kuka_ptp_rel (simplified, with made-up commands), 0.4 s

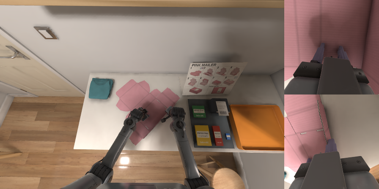R joints -12 0 -8 98 15 -76 40, 393 -212 68, 18 -1 -98, -72 -69 -12, 0. L joints -3 -8 -23 75 -6 -55 -26, 404 -30 19, 24 -31 -92, -79 -61 0, 46. Torso joints 664. Base. Head 0 69. Camera 216 0 931, 36 0 -93, 0 -100 0

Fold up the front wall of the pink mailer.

R: PTP_REL {A1 3.98, A2 -1.14, A3 -2.73, A4 -7.17, A5 1.48, A6 5.85, A7 1.48}
R: GRIP(0.1)
L: PTP_REL {A1 -0.07, A2 0.02, A3 -0.02, A4 0.03, A5 0.01, A6 0.01, A7 0.00}
L: GRIP(46.6)
